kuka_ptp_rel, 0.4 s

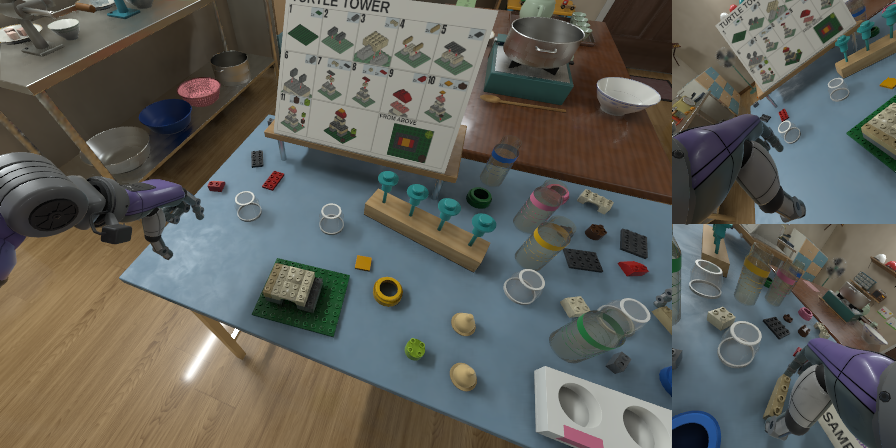R joints 18 47 38 64 72 -71 -61, 349 -614 783, -1 0 -100, 98 19 -1, 40, tips 15 9 124, 15 85 125, 6 44 74, -10 40 66. L joints 46 67 -32 118 54 -57 22, 472 269 888, 0 0 -100, -94 34 -1, 50, tips 15 -2 124, 15 -91 125, 6 -44 74, -10 -40 66. Torso joints 437. Base. Head 0 52. Camera 159 0 1313, 61 0 -79, 0 -100 0

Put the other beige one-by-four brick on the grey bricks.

R: PTP_REL {A1 -1.63, A2 1.07, A3 1.63, A4 3.57, A5 0.25, A6 -2.02, A7 3.07}
R: GRIP(23.5)
R: SET_thumb({thumb_x 0.7, thumb_y 16.9, thumb_z -1.8})
R: SET_index({index_x 0.9, index_y -15.6, index_z -2.0})
R: SET_middle({middle_x 0.0, middle_y 0.1, middle_z -5.4})
R: SET_ring({ring_x -0.2, ring_y -0.4, ring_z -4.9})
L: GRIP(50.1)
